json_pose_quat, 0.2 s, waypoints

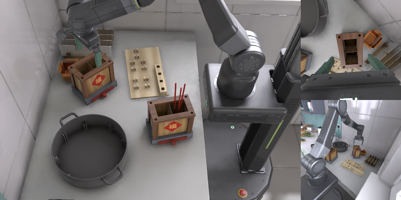R 630 -21 999, 0 -1 -100, 70 -72 0, 107. Camera 393 872 1893, 0 -61 -79, -100 -2 1
{"arm": {"position": [0.630, -0.021, 0.999], "rotation": [0.002, 0.927, 0.376, -0.003], "gripper": 0.107}}

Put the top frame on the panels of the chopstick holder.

{"arm": {"position": [0.630, -0.021, 1.030], "rotation": [0.001, 0.927, 0.376, -0.004]}}
